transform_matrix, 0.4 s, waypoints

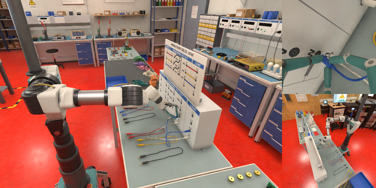R 778 -37 909, 63 -4 -78, -78 6 -63, 15, tips 0 -20 200, 10 1 196, -10 3 197. Base. Camera 283 -884 1619, 24 85 -48, 96 -28 -1
matrix: -0.075 -0.777 0.625 0.778 -0.997 0.061 -0.044 -0.037 -0.004 -0.627 -0.779 0.909; gripper: 0.015; thumb: 0.000 -0.020 0.200; index: 0.010 0.001 0.196; middle: -0.010 0.003 0.197
base: 0.000 0.000 0.000

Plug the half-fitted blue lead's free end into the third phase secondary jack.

matrix: -0.075 -0.776 0.626 0.787 -0.997 0.062 -0.043 -0.037 -0.006 -0.628 -0.778 0.911; gripper: 0.000; index: -0.008 -0.001 0.189; middle: 0.008 -0.001 0.190
